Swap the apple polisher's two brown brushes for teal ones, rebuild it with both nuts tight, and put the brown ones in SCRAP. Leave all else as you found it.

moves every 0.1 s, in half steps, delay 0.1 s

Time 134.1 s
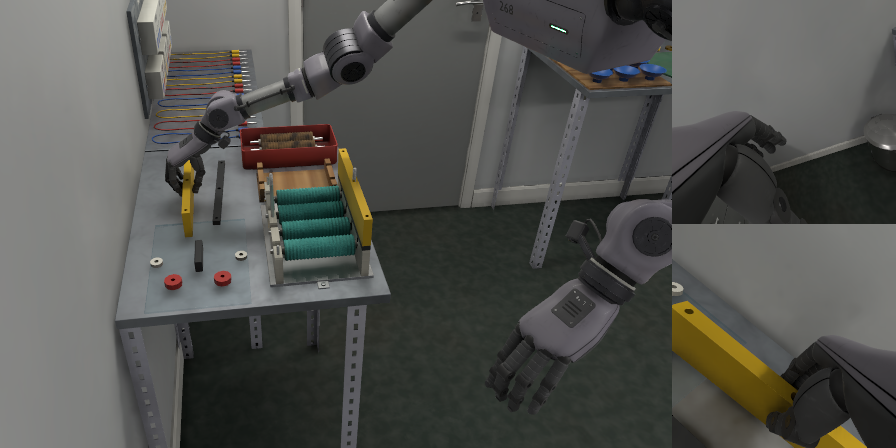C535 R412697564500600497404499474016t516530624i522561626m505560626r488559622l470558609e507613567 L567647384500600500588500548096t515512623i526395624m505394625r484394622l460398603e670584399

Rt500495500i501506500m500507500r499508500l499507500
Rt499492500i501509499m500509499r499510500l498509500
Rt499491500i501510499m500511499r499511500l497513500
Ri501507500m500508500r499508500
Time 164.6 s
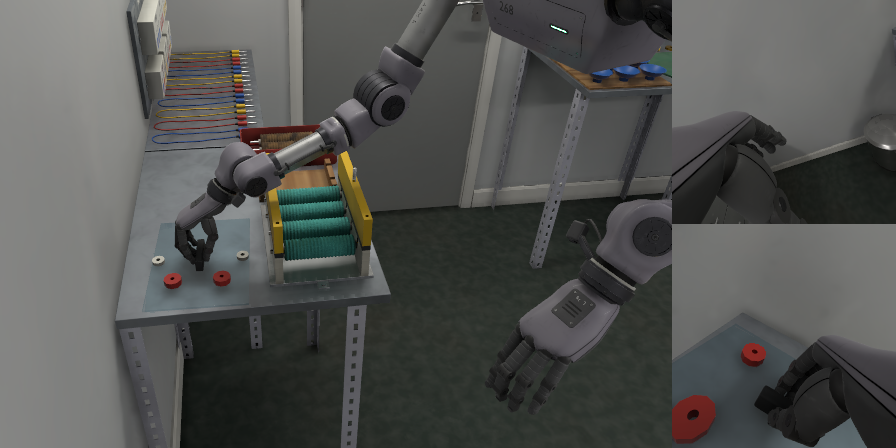C535 R430699504504598480402500481010t516533624i521558626m505557625r488556622l470555609e525624540 L567647384500600500588500548096t515512623i526395624m505394625r484394622l460398603e670584399

R503414503501492502500i498479490l499500500
R507396504l499500500
R514392507500496500500l499499500
R517386508500496500500l499499500
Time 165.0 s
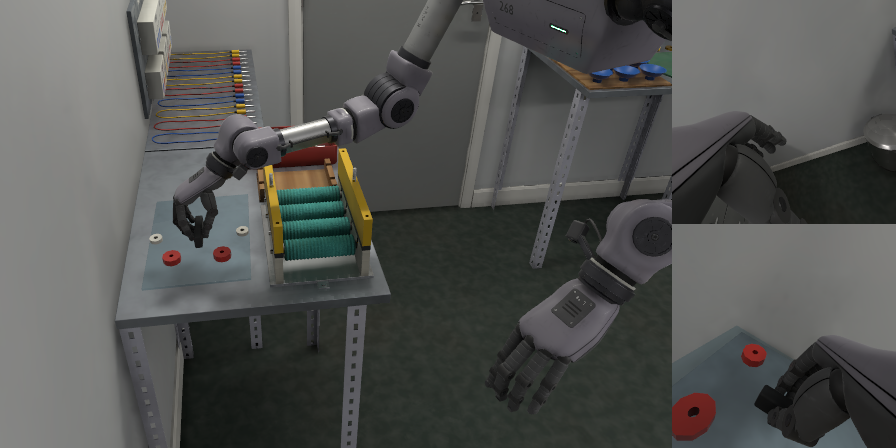C535 R432680505503598480403499477010t516533624i521558626m505557625r488556622l470556609e531628545 L567647384500600500588500548096t515512623i526395624m505394625r484394622l460398603e670584399

R520388511
R529394515
R544402517499498498500
R564418524
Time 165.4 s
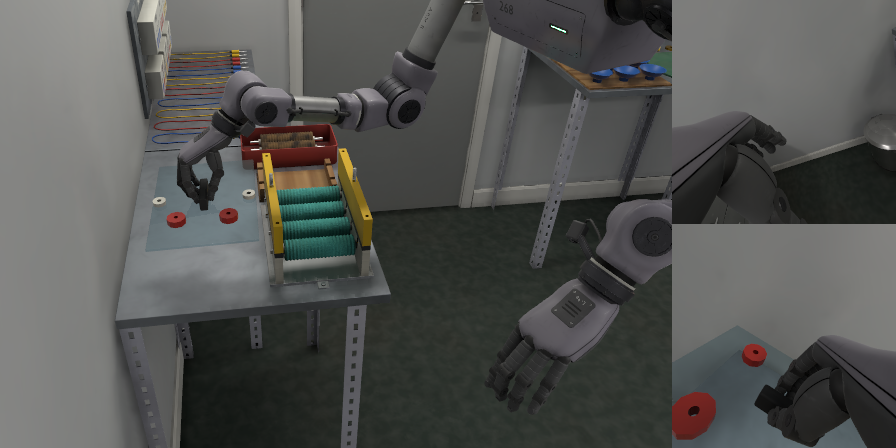C535 R438659508503598481403498476010t516533624i521558626m505557625r488556622l470555609e535630550 L567647384500600500588500548096t515512623i526395624m505394625r484394622l460398603e670584399

R580438530500498500500
R592470536500498500500
R599490538
R604506541t503535483i498479491l500499500
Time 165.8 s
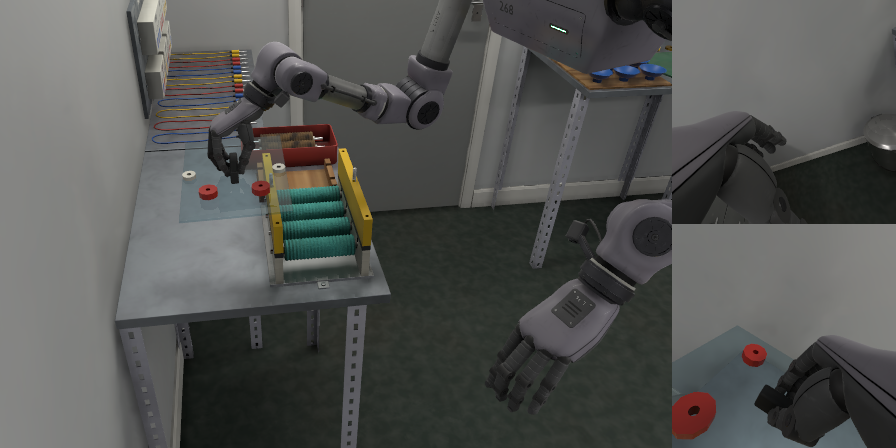C535 R456652515503598481403498475009t516533624i521558626m505557625r488556622l470555609e549634558 L567647384500600500588500548096t515512623i526395624m505394625r484394622l460398603e670584399

R604510541
R601508537499500498500
R603502537499502498500
R594494533
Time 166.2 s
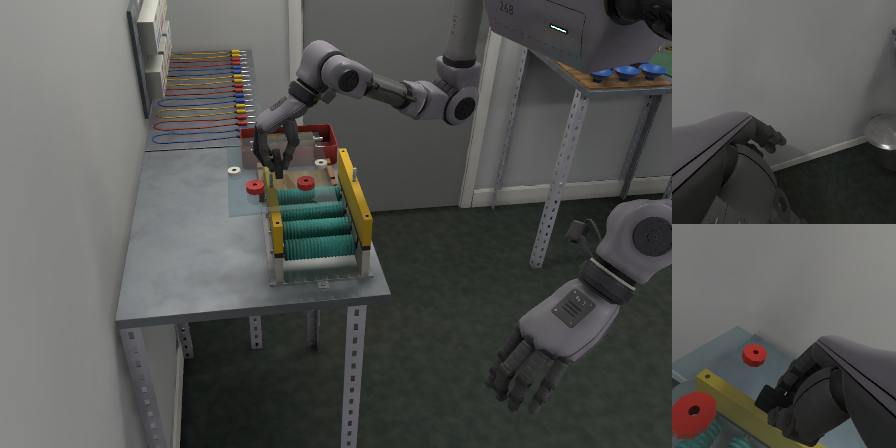C535 R478653523503598480403498475010t516533624i521558626m505557625r488556622l470555609e571634566 L567647384500600500588500548096t515512623i526395624m505394625r484394622l460398603e670584399

R582490528500504500500
R555500519
R529512509
R509510504
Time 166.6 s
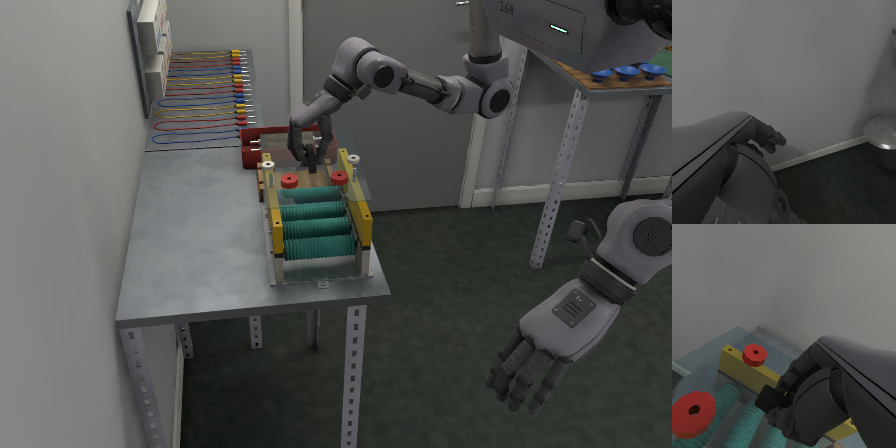C535 R490654527503598480403498477010t516533624i521558626m505557625r488556622l470555609e586631568 L567647384500600500588500548096t515512623i526395624m505394625r484394622l460398603e670584399

Rt502534483r500495498l500498499
R500498500
hold
Rl500499500
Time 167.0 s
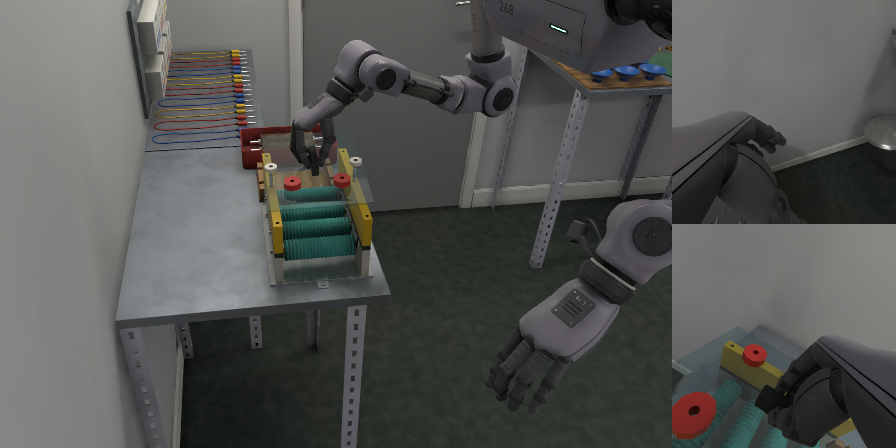C535 R491654527503598480403498477010t516533624i521558626m505557625r488556622l470555609e586631568 L567647384500600500588500548096t515512623i526395624m505394625r484394622l460398603e670584399

R500498500499496502500
R500498500497492505500
R501502502497494505500
R498506501
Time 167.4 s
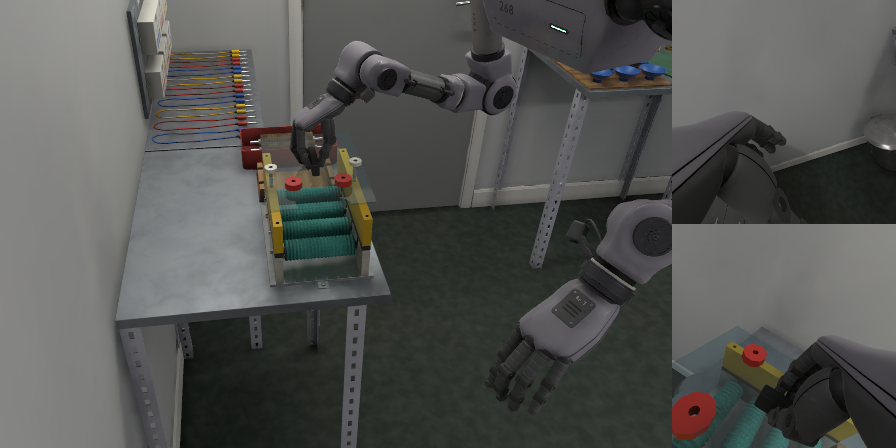C535 R491655527501598479404496473010t516533624i521558626m505557625r488556622l470555609e587630571 L567648384500600500588500548096t515512623i526395624m505394625r484394622l460398603e670584399

R499510498
R500510500
R501510502
R498510501
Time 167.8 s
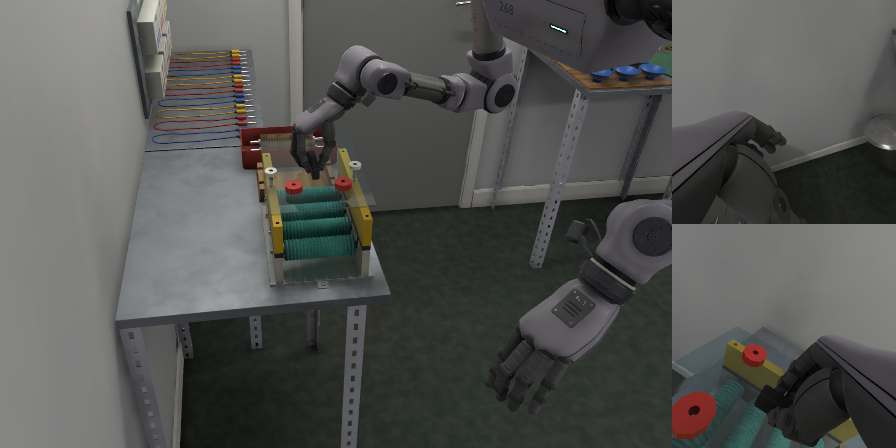C535 R491657527501598479404495473010t516533624i521558626m505557625r488556622l470555609e588630572 L567647384500600500588500548096t515512623i526395624m505394625r484394622l460398603e670584399

R498508501
R500504500
hold
hold
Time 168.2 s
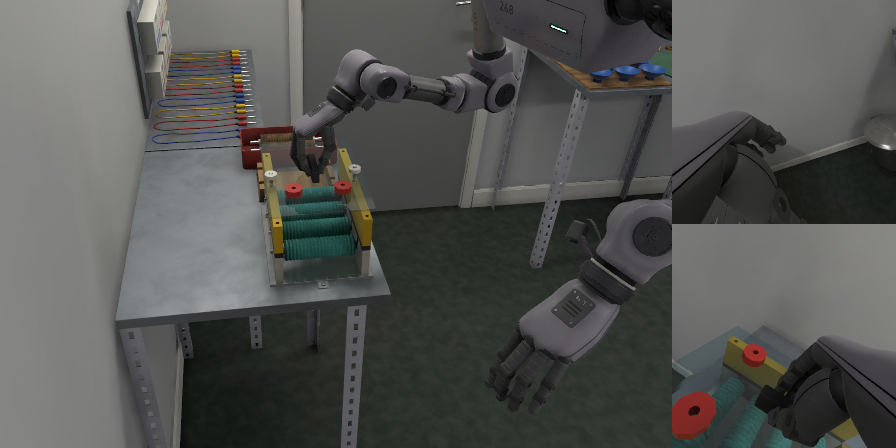C535 R491659527501598479404495473010t516533624i521558626m505557625r488556622l470555609e588630572 L567647384500600500588500548096t515512623i526395624m505394625r484394622l460398603e670584399

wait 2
R498498501
R498502501
R498506501
R500508500
R500510500
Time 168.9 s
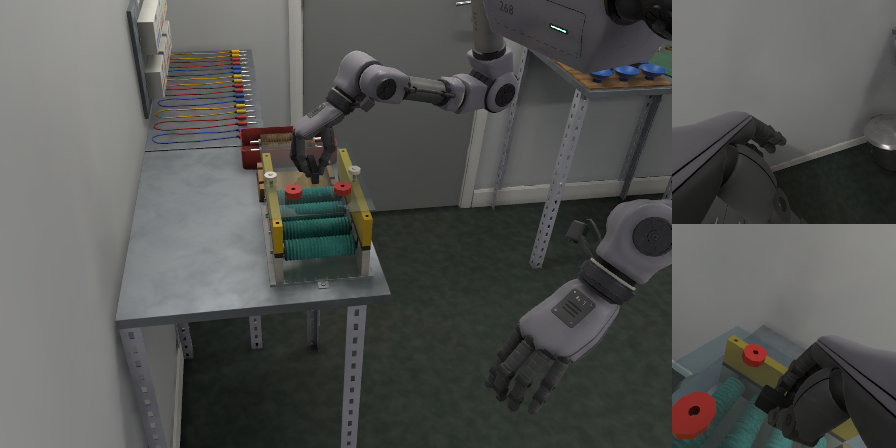C535 R490660527501598479404495474010t516533624i521558626m505557625r488556622l470555609e588630572 L567647384500600500588500548096t515512623i526395624m505394625r484394622l460398603e670584399

R500510500
R500510500
R500508500
R500508500
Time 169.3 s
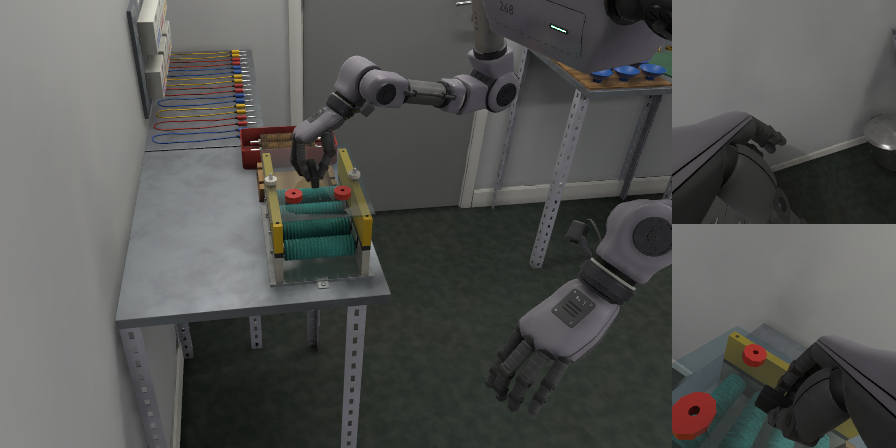C535 R490663527501598479404495473010t516533624i521558626m505557625r488556622l470555609e588629572 L567647384500600500588500548096t515512623i526395624m505394625r484394622l460398603e670584399

R500506500
hold
hold
R500502500t501525490i499485494m500493497r500496498
Rt500507498i500496499m500498499r500499500l500499500
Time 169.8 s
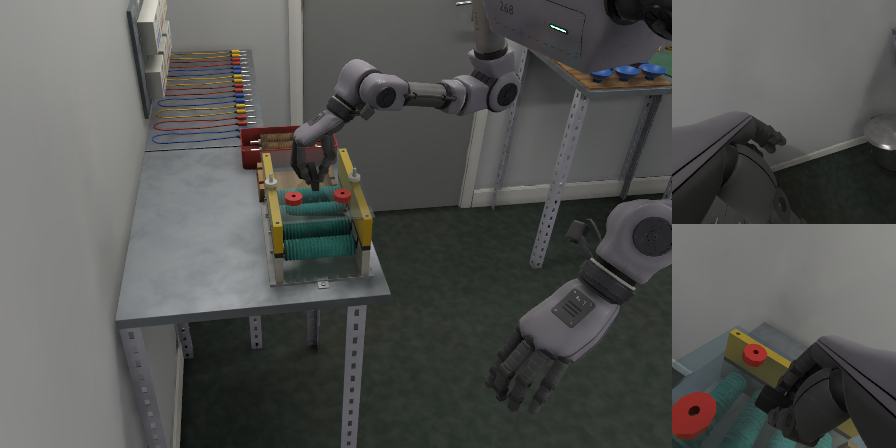C535 R490664527501598478404495474011t516532624i521558626m505557625r488556622l470555609e589629572 L567647384500600500588500548096t515512623i526395624m505394625r484394622l460398603e670584399

R500502500500500500500t500499500i500501500m500501500r500501500l500501500
hold
Ri500501500m500501500r500501500l500502500
Rt500500499i500501500m500501500r500502500
Rt500498500i500503500m500504500r500504500l499504500
Rt499494500i501508499m500507500r499509500l498509500
